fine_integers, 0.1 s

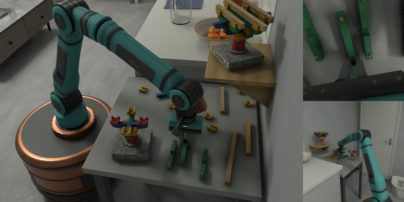R 732 -426 15, 0 0 -100, -100 8 0, 13. Base. Camera 762 -1138 805, -15 76 -64, 99 14 -7
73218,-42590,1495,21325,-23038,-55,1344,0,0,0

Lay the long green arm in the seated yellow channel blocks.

73199,-42502,3429,21324,-23042,-51,22,2,2,0
